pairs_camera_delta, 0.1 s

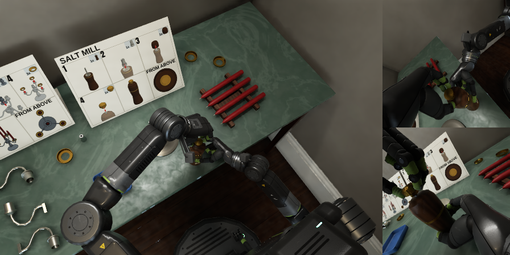R 19 93 1052, -94 27 19, -18 -90 40, 38, tips 15 20 124, 24 72 125, 6 74 125, -10 43 56, -22 42 51. L 21 44 947, -7 42 91, -89 39 -25, 30, tips 15 -24 124, 23 -69 125, 7 -70 125, -10 -40 66, -22 -39 59. Base. Camera 1055, 6 -41 -91

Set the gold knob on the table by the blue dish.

R: position x=+0 y=+0 z=+0 rotation rx=+0.1 ry=-0.1 rz=+0.1 grip=-15 thumb thumb_x=+3 thumb_y=+34 thumb_z=-12 index index_x=-2 index_y=-19 index_z=-6 middle middle_x=+0 middle_y=-16 middle_z=-5 ring ring_x=+0 ring_y=-1 ring_z=+0 little little_x=+0 little_y=+0 little_z=+0 | L: position x=+1 y=-1 z=+0 rotation rx=-1.9 ry=+12.2 rz=+25.7 grip=+1 thumb thumb_x=+0 thumb_y=+0 thumb_z=+0 middle middle_x=+0 middle_y=+0 middle_z=+0 ring ring_x=+0 ring_y=+0 ring_z=+0 little little_x=+0 little_y=+0 little_z=+0 | base forward=+0 left=+0 turn_left=+0.0
